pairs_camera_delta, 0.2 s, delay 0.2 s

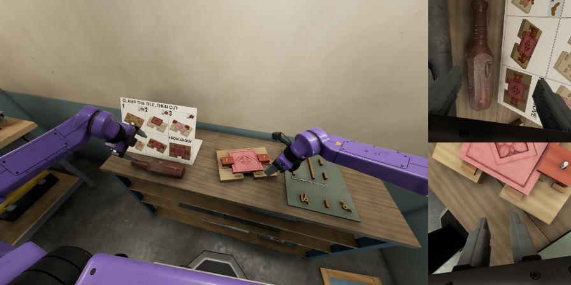R 235 115 600, -31 55 77, 70 -42 58, 28. L -320 17 591, 4 35 94, 33 -89 31, 94. Base. Camera 649, 0 -68 -73

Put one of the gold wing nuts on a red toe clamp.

R: position x=+69 y=+37 z=-19 rotation rx=-5.9 ry=+17.4 rz=+10.2 | L: position x=+0 y=+0 z=+0 | base forward=+0 left=+0 turn_left=+0.0
